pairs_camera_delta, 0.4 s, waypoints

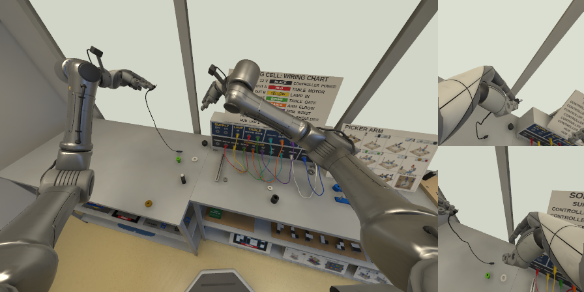R -63 -176 610, -63 52 58, 4 -72 69, 17, tips 15 27 134, 17 74 135, 6 47 80, -11 43 71. L -294 -255 624, 83 23 50, 28 61 -74, 0, tips 17 -40 134, 17 -60 135, 7 -49 67, -11 -47 60. Base. Camera 1499, 0 -72 -70

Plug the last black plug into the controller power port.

R: position x=-23 y=+19 z=+54 rotation rx=-1.6 ry=-0.2 rz=+2.1 grip=-1 thumb thumb_x=+0 thumb_y=+1 thumb_z=+0 index index_x=+0 index_y=+0 index_z=+0 middle middle_x=+0 middle_y=+0 middle_z=+0 ring ring_x=+0 ring_y=+1 ring_z=+0 | L: position x=+52 y=-69 z=-56 rotation rx=+2.6 ry=+9.5 rz=+1.3 thumb thumb_x=+2 thumb_y=-16 thumb_z=-5 index index_x=+2 index_y=+14 index_z=-6 middle middle_x=+0 middle_y=+0 middle_z=+0 ring ring_x=+0 ring_y=-1 ring_z=+0 | base forward=+0 left=+0 turn_left=+0.0
